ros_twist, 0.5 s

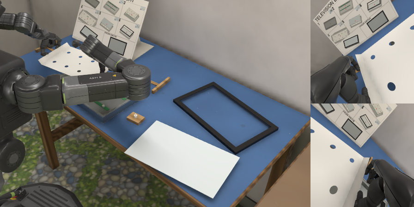R 497 -155 76, 0 0 -100, 100 0 0, 30, tips 16 16 107, 16 78 107, 6 43 74, -10 40 66, -21 39 60. L 498 183 78, 0 0 -100, -100 1 0, 30, tips 16 -15 107, 16 -79 107, 7 -43 74, -10 -41 66, -22 -39 60. Base. Camera -518 -1014 971, 66 41 -63, 52 -85 0

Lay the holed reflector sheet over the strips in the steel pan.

right_twist: {linear: {x: 0.002, y: 0.004, z: -0.001}, angular: {x: -0.01, y: 0.00, z: 0.00}}
right_gripper: {position: 0.030}
right_thumb: {thumb_x: 0.000, thumb_y: 0.000, thumb_z: 0.000}
right_index: {index_x: 0.000, index_y: 0.000, index_z: 0.000}
right_middle: {middle_x: 0.000, middle_y: 0.000, middle_z: 0.000}
right_ring: {ring_x: 0.000, ring_y: 0.000, ring_z: 0.000}
right_little: {little_x: 0.000, little_y: 0.000, little_z: 0.000}
left_twist: {linear: {x: 0.002, y: 0.004, z: -0.002}, angular: {x: -0.01, y: 0.00, z: 0.00}}
left_gripper: {position: 0.031}
left_thumb: {thumb_x: 0.000, thumb_y: 0.000, thumb_z: 0.000}
left_index: {index_x: 0.000, index_y: 0.000, index_z: 0.000}
left_middle: {middle_x: 0.000, middle_y: 0.000, middle_z: 0.000}
left_ring: {ring_x: 0.000, ring_y: 0.000, ring_z: 0.000}
left_little: {little_x: 0.000, little_y: 0.000, little_z: 0.000}
cmd_vel: {linear: {x: -0.012, y: -0.009}, angular: {z: -0.055}}
